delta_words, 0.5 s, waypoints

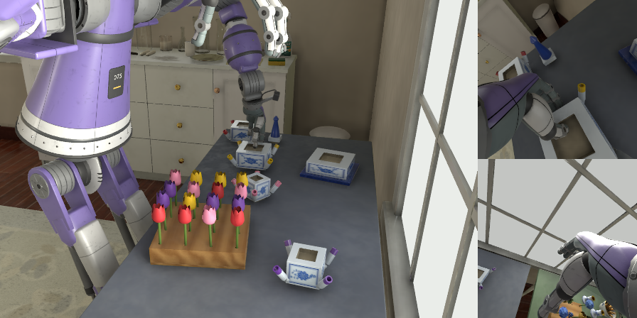R -2 96 602, 0 100 0, 89 0 -46, 96, tips 15 -12 123, 21 106 124, 4 106 125, -13 107 122. L 63 562 1405, -8 95 -32, -21 -33 -92, 34, tips 15 -22 124, 24 -71 125, 6 -71 125, -10 -40 66. Base. Camera 622, 0 40 92, 100 -1 0

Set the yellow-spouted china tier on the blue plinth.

R up 1 tipaway 0 L right 0 cw 1 close 9t500496500i500504500m500506500r500501500 B500500500
